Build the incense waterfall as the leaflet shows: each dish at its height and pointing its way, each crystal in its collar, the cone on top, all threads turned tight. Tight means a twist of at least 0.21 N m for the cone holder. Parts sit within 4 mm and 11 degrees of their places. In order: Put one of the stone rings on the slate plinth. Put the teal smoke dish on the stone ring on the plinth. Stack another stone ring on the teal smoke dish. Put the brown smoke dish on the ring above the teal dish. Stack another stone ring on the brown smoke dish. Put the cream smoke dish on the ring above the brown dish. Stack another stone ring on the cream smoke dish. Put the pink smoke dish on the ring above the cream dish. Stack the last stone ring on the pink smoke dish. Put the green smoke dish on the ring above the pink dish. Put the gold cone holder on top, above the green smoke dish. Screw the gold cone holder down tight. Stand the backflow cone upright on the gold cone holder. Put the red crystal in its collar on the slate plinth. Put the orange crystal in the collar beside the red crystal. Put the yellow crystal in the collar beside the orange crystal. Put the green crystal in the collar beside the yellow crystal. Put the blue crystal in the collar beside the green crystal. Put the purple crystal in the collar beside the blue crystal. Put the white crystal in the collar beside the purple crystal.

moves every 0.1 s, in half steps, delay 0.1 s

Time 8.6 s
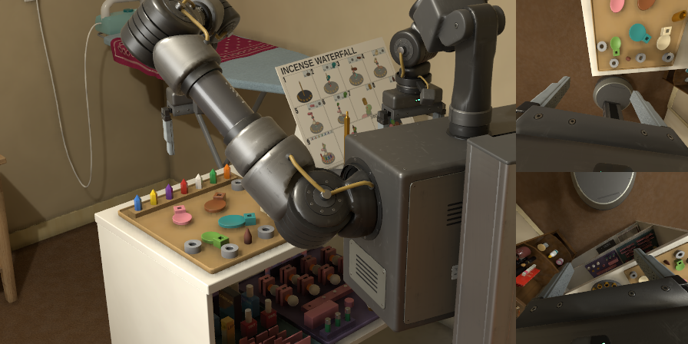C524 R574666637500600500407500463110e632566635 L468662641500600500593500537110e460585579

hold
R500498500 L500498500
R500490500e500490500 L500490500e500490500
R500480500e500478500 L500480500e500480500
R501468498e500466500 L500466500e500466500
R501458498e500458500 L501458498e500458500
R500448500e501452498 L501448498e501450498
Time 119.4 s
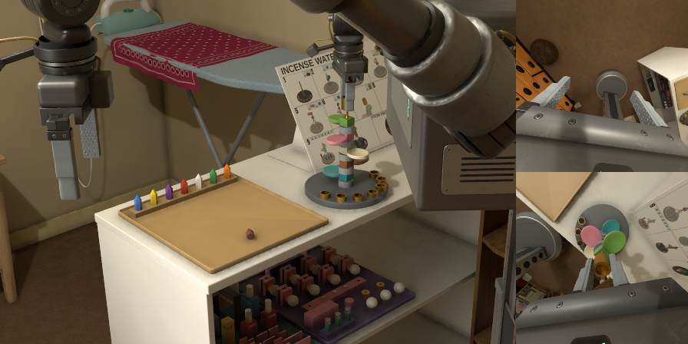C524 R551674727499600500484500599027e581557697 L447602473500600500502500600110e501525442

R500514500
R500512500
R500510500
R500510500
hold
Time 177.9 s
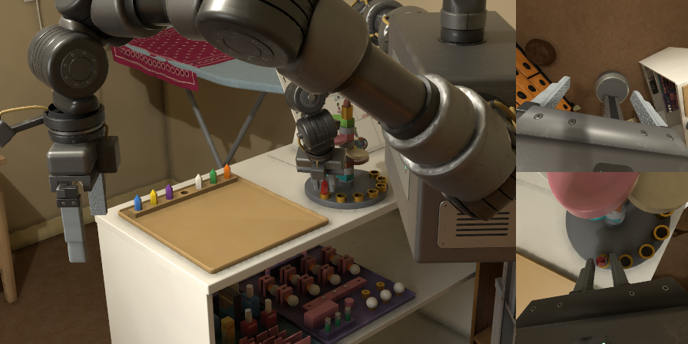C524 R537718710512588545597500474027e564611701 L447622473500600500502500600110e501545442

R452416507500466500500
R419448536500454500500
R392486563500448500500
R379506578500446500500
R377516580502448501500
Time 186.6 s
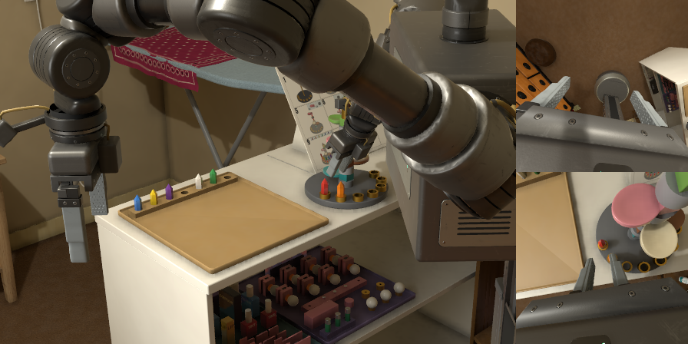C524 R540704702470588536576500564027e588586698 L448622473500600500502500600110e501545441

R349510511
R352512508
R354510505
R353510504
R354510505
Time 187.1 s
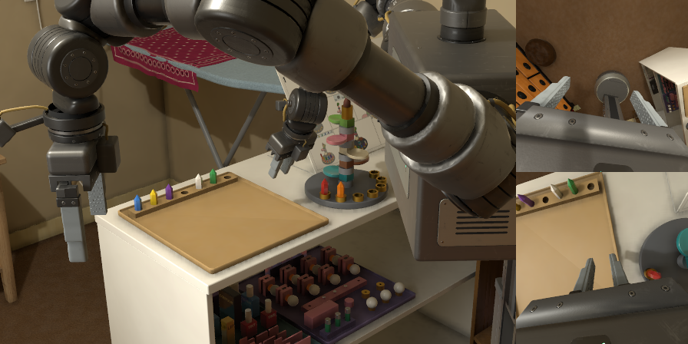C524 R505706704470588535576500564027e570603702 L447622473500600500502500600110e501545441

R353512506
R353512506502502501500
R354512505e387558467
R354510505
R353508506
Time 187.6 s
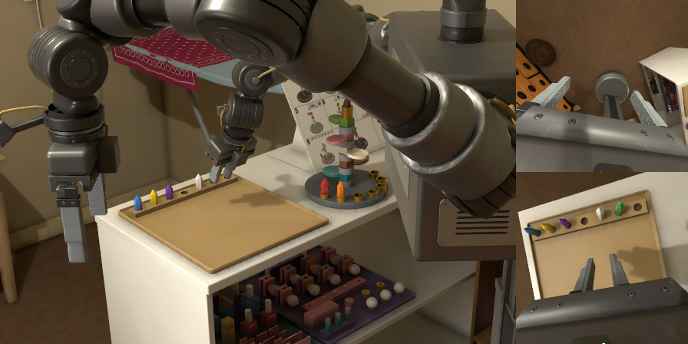C524 R470709706470589535577501564027e546621697 L447622473500600500502500600110e501545441

R361510506
R371510506
R395508506
R422504505
R455502504
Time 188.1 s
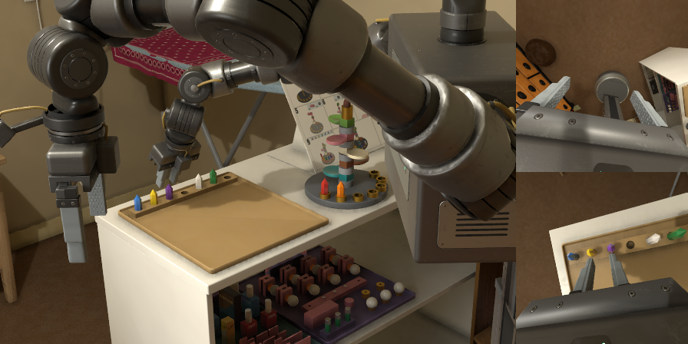C524 R439711707470589535577501564027e518629683 L447622473500600500502500600110e501545442

R480500504
hold
hold
R499500502500500500500
hold
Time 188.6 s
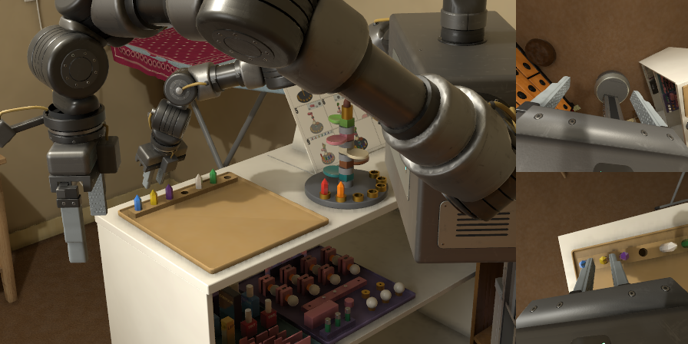C524 R433711707470588536577500564027e512630678 L447622473500600500502500600110e501545442

hold
hold
hold
hold
R500514500
R500530500
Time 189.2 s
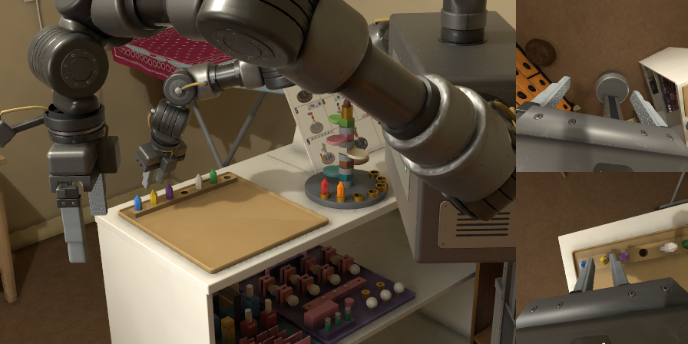C524 R433711707470588536577500564027e512630678 L447622473500600500502500600110e501545442

R498546499
R497546500
R500540500
R500528500500500500473
hold
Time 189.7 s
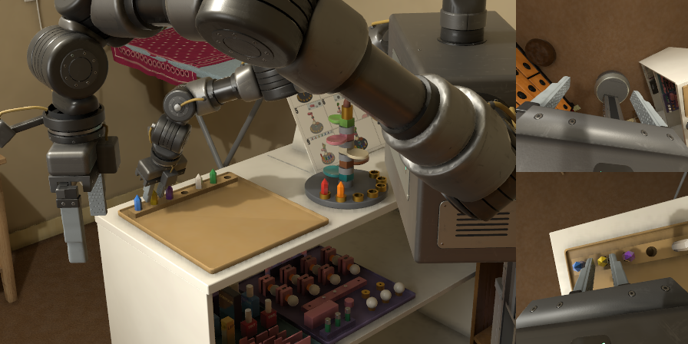C524 R432721707470588536577500564027e510634675 L447622473500600500502500600110e501545442

hold
R501500498
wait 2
R500498500
R500482500
R500458500
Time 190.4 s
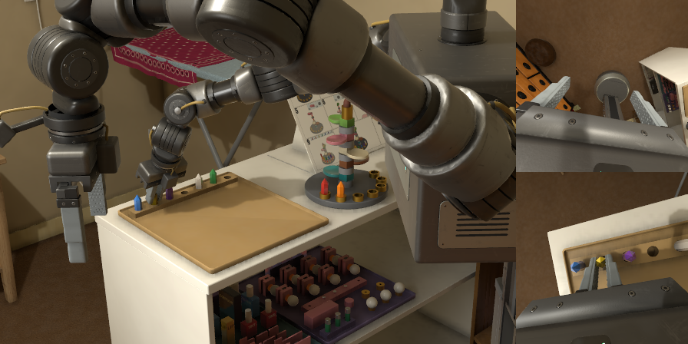C524 R432722707470588536577500564014e510635674 L447622473500600500502500600110e501545442

R501426498
R511406496
R545412483
R587432469
R619462459
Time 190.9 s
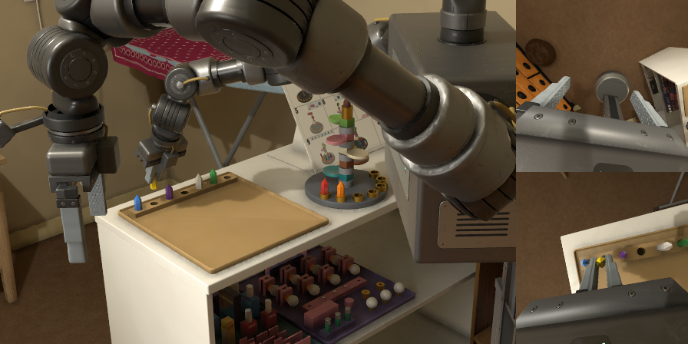C524 R435706706470588536577501564014e515627681 L447622473500600500502500600110e501545442

R633478455
R635488452
R635490452
R635492455
R636492460
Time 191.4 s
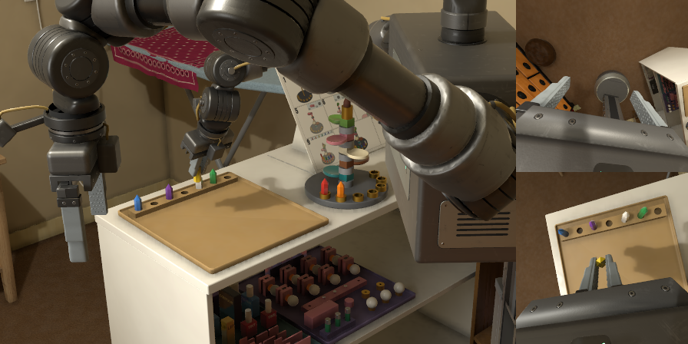C524 R464700696469588536577501564014e539621695 L447622473500600500502500600110e501545442

R638494470
R640494480
R643494495
R642492505
R643492517e620410504
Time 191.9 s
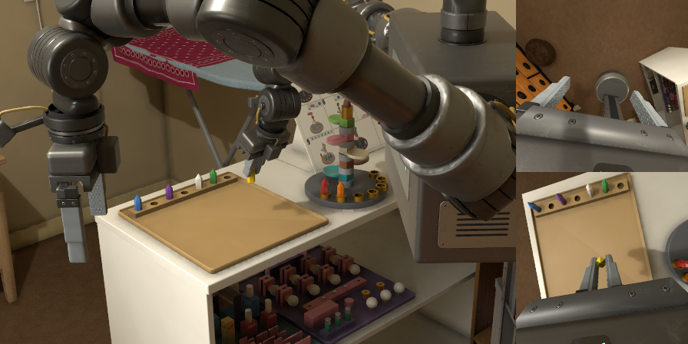C524 R495698690470588536577500564014e560611701 L447622473500600500502500600110e501545442

R641490522
R640492530
R639496531500498500500
R635510533e609432467
R624528529e591468470
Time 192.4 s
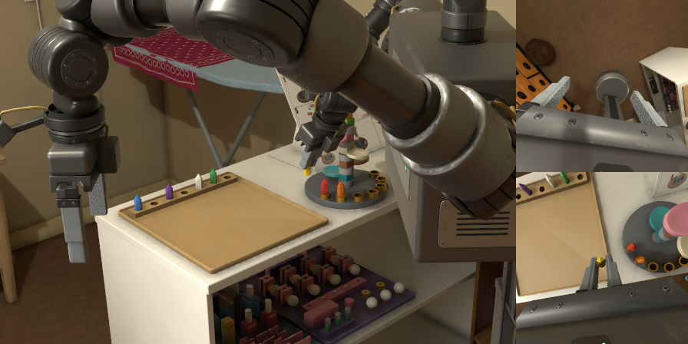C524 R528696695470588536577500564014e587590699 L447622473500600500502500600110e501545441

R597554525
R570572517
R536568510
R515552504
R504526501
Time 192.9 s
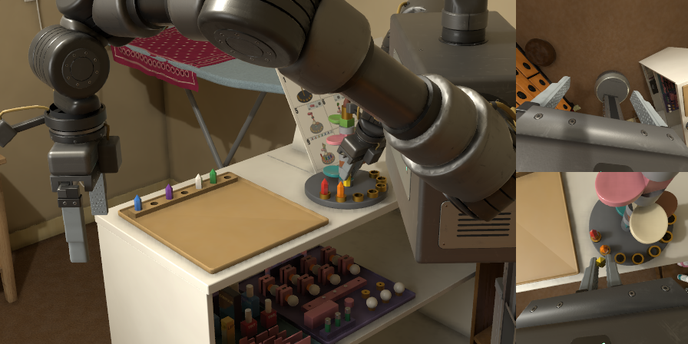C524 R549708700470588536577500564014e597590697 L447622473500600500502500600110e501545442

R501510498
hold
hold
hold
hold
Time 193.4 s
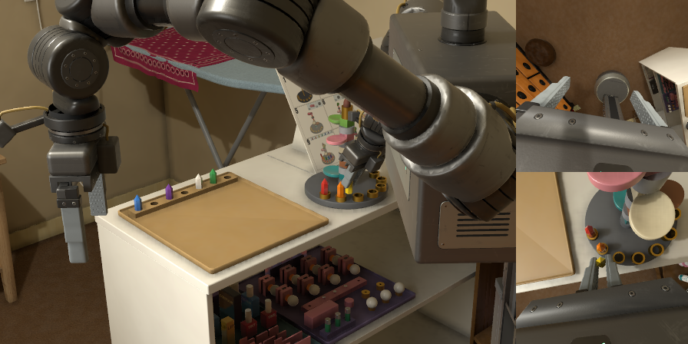C524 R550712700470588536577500564014e594593698 L447622473500600500502500600110e501545442

hold
R500500500
hold
hold
hold
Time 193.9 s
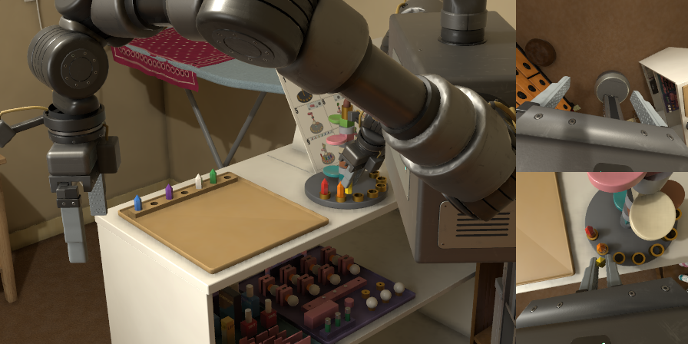C524 R550712700470588536577500564014e594593698 L447622473500600500502500600110e501545442

R511508512492500494500
R525516524483500486500
R534524531479500482500
R532526527480500483500
R520520517488500490500
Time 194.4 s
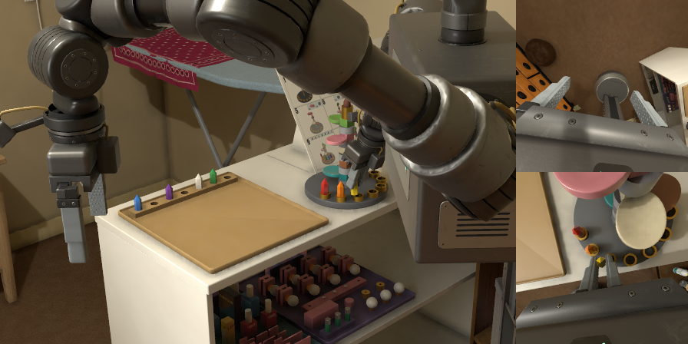C524 R554715705477593527577500564014e594591698 L447622473500600500502500600110e501545442

R508512509
R502512504503500500500
R497510503506500505500
R498508499515500513500
R501508496521500518500
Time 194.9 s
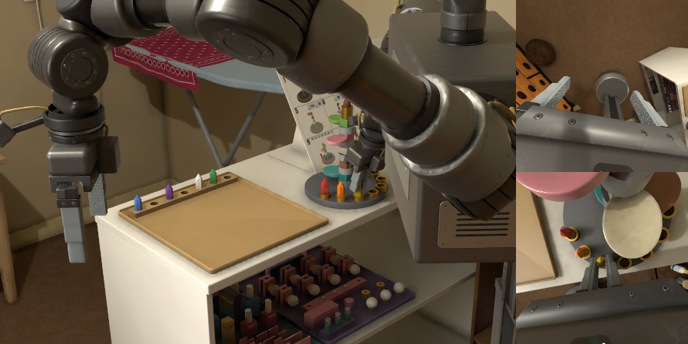C524 R556718707478594526577500564014e592592698 L447622473500600500502500600110e501545442

R501510496520500517500
R501510498512500510500e472524508
Re476512506
hold
hold
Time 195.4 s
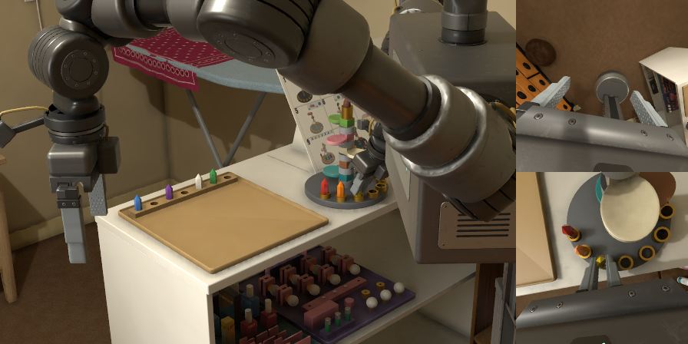C524 R556719706469588537577500564014e588597700 L447622473500600500502500600110e501545442

hold
hold
R500508500498500499513
hold
hold
hold
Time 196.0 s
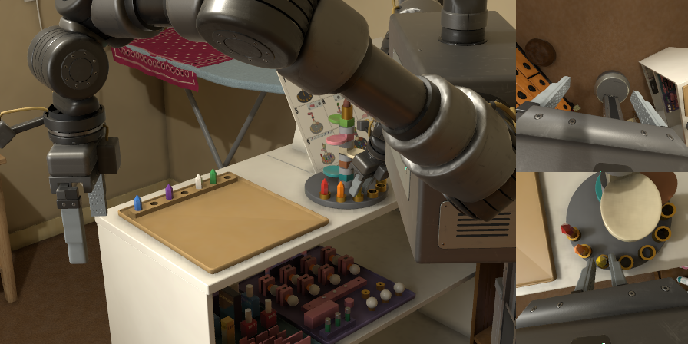C524 R556720706470588536577500564027e587597700 L447622473500600500502500600110e501545442

R505490497
R510472488e512478495
R510458485e514462493
R500454487e519462490
R478454495
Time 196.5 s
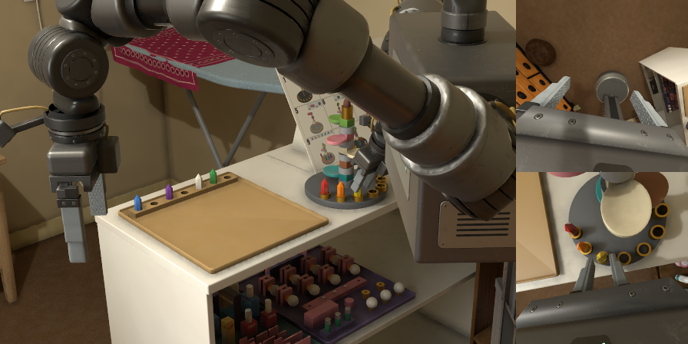C524 R557715704470588536577500564027e589594699 L447622473500600500502500600110e501545442

R450450500499500502500
R421448509
R398448521
R382456528
R375470536
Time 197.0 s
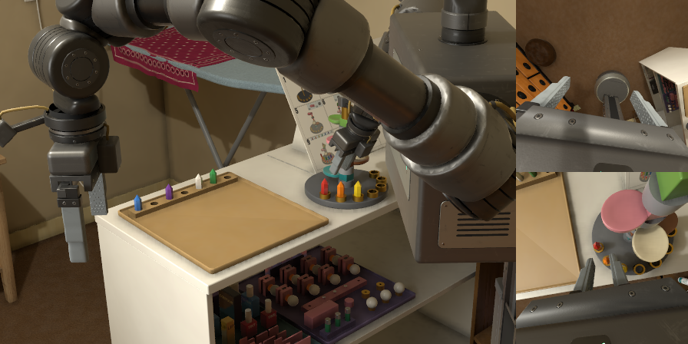C524 R542703706469588536577501564027e592585697 L447622473500600500502500600110e501545442

R373488542
R371502548
R372512549
R375520551
R378524551
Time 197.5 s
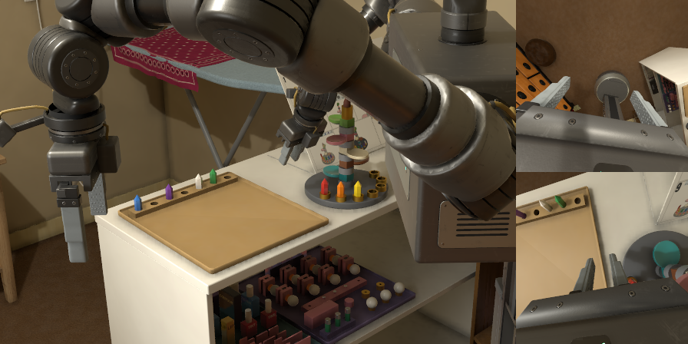C524 R512702716470588535577501564027e579594701 L447622473500600500502500600110e501545442

R378524554
R378524554
R378524554
R384522551
R396520545e402556477
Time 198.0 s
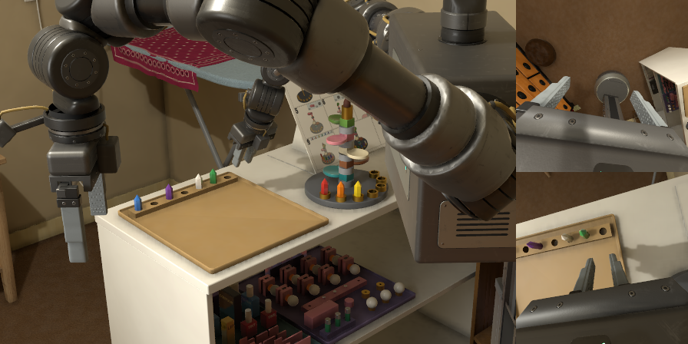C524 R483708729470589535577501564027e560612701 L447622473500600500502500600110e501545442

R417516539503502500500
R441510529
R467506517
R485502508
hold
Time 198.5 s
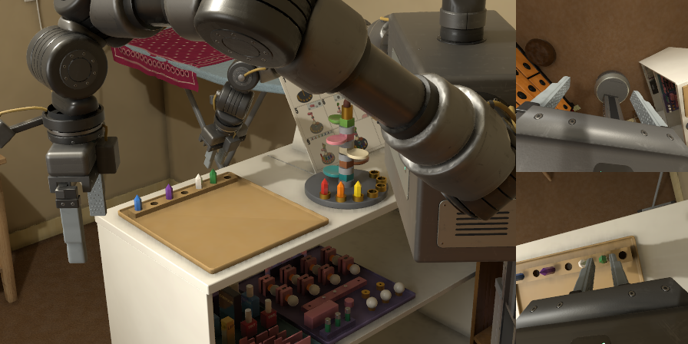C524 R468712736471589536577500563027e542622696 L447622473500600500502500600110e501545441

hold
hold
hold
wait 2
R500514500
R500530500
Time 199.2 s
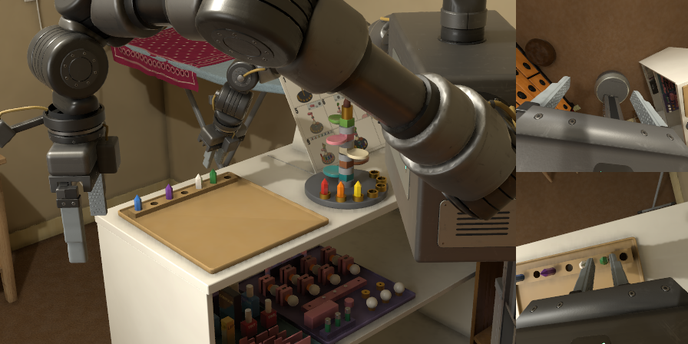C524 R467712736470588536577500563027e542622696 L447622473500600500502500600110e501545441

R498544499
R497546500
R498540499
R500528500500500500473
R501514498
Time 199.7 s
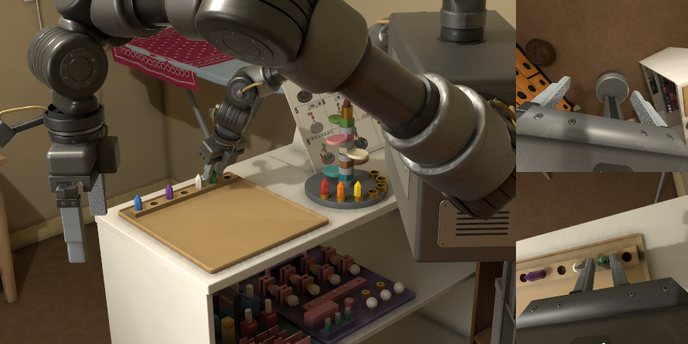C524 R467721736470588536577500563027e539627694 L447622473500600500502500600110e501545441

hold
hold
R500496500
R502480501
R500458500
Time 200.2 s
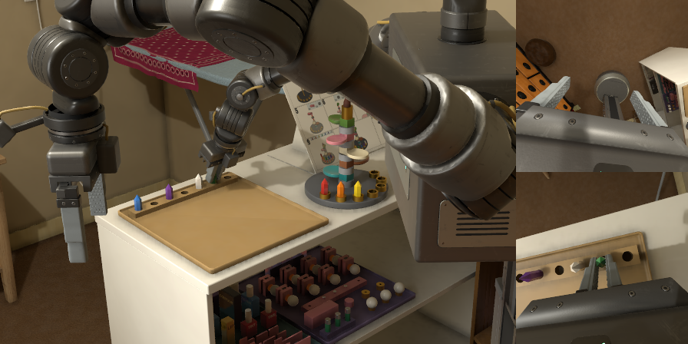C524 R467721736470588536577500563014e538628693 L447622473500600500502500600110e501545441

R500426500
R504402498
R521384494
R544382485500502500500
R576400475
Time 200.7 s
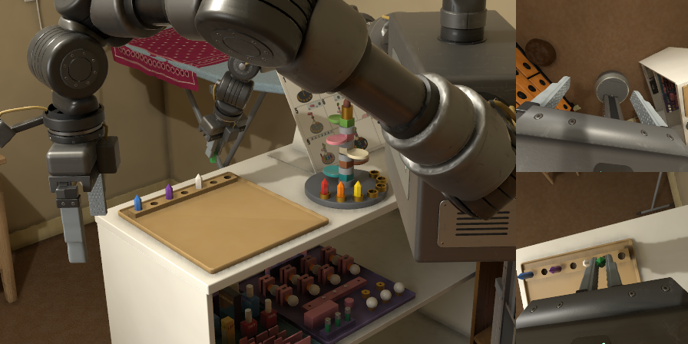C524 R469702735470588536577500563014e544619697 L447622473500600500502500600110e501545441

R604424465500502500500
R623452457498502499500
R633472455498502499500
R634482454498502499500e612436498
R632486452
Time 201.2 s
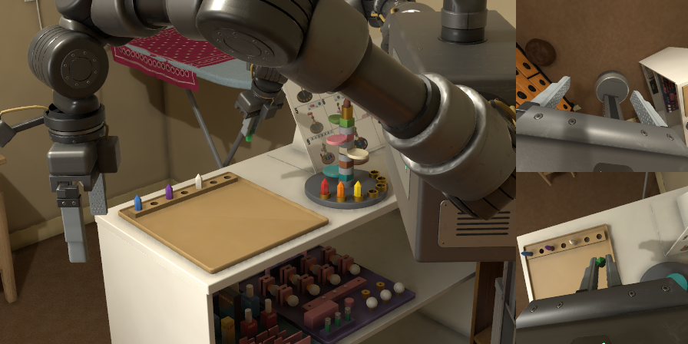C524 R494688727471588537579500562014e569603702 L447622473500600500502500600110e501545442

R634486451498502499500
R635486452498502499500
R635484452e605438466
R635484452497502500500
R635486452497504500500
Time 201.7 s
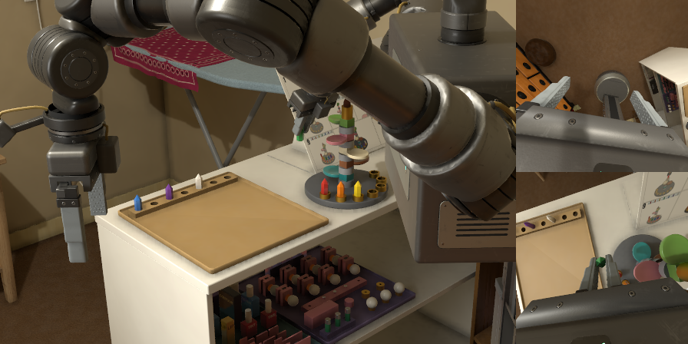C524 R525684716471588538579500561014e593588697 L447622473500600500502500600110e501545442

R635490452
R631508454e611476437
R623532457500502500500e607510439
R597572467e589554457
R569604477500504500500
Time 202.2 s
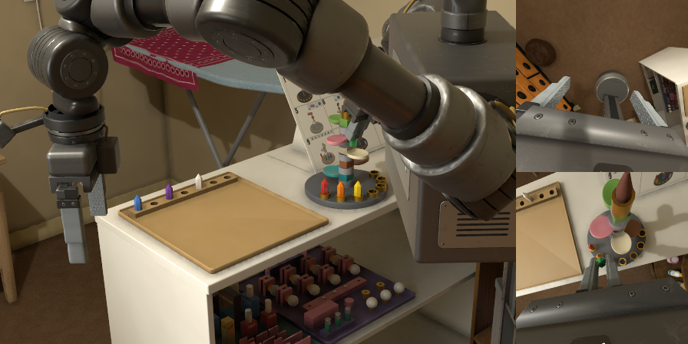C524 R555686705472588538581500559014e619580684 L447622473500600500502500600110e501545442

R536618489
R515610494
R504584498
R501556498e498552506
R500526497e500528503
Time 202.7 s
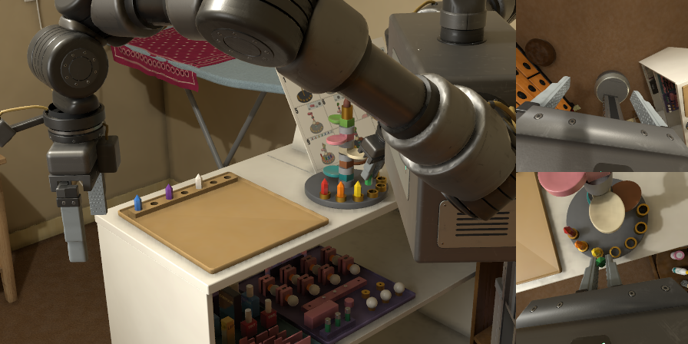C524 R562710703472588538581500558014e626600683 L447622473500600500502500600110e501545442

R501510498
hold
hold
R500500500
hold
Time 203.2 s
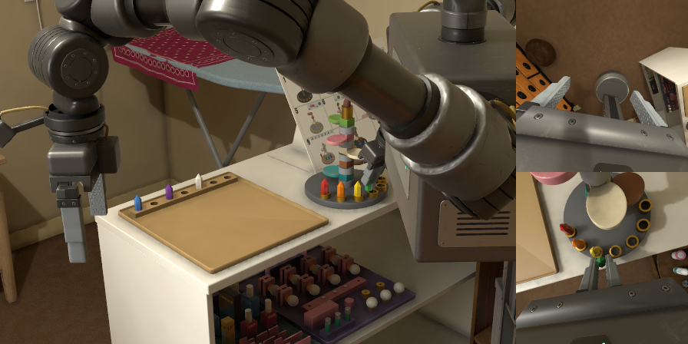C524 R562712703473588538581500558014e626603683 L447622473500600500502500600110e501545441

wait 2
R507508516491500495500
R514516533482500487500
R516524543477500483500
R515526539480500483500
R509520526488500490500
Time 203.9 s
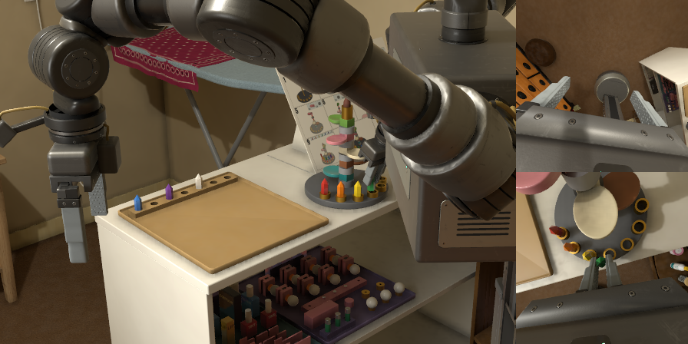C524 R564714707478593530581501558014e620600687 L447622473500600500502500600110e501545441

R505512512
R500506503502500501500
R500506500508500506500
R500506500517500511500
R503508497523500517500e553536469 Le502500501
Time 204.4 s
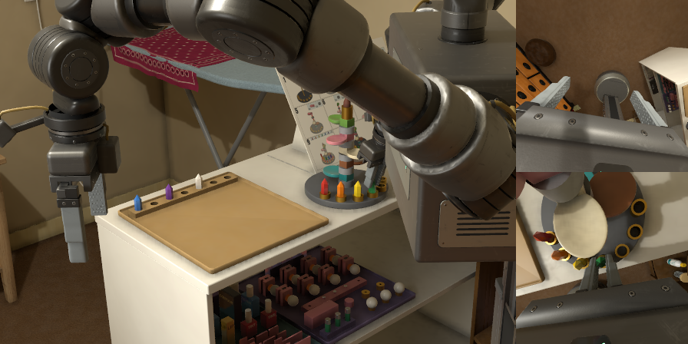C524 R565718711481594527581500558014e615600690 L447622473500600500502500600110e501545441

R503510497520500514500e547538469
R503510497512500510500
R501508498
hold
hold
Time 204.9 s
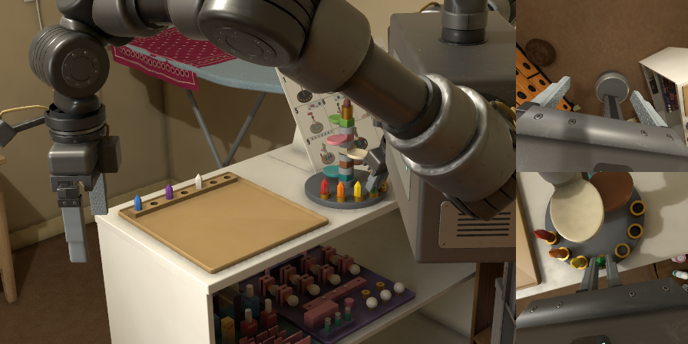C524 R565719710472588538581500558014e624607684 L447622473500600500502500600110e501545442

hold
hold
R500504500498500499513
hold
hold
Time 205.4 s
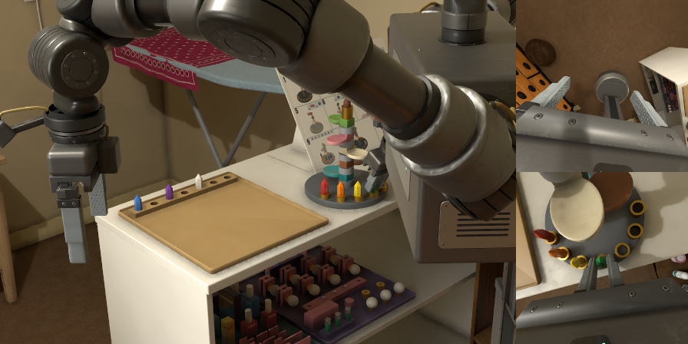C524 R566720710473588538581500558025e624607684 L447622473500600500502500600110e501545442

R500500500500500500500
R504488495
R509470487
R510444479
R501416474502500501500
